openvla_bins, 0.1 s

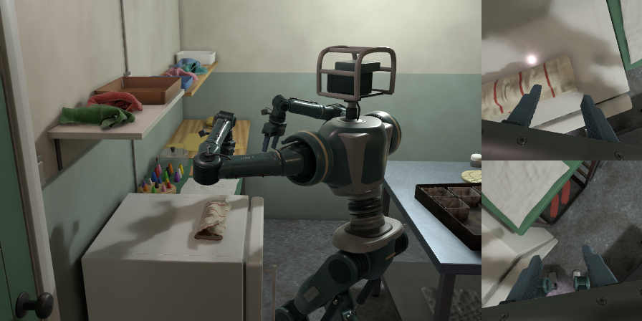R 124 -56 2049, -21 86 47, 64 -24 73, 57. L -86 41 1770, -16 89 42, 59 -26 76, 57. Base. Camera 773, 0 -95 -32

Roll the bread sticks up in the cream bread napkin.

128 128 128 128 128 129 125 128 128 128 128 127 128 125 128 128 128
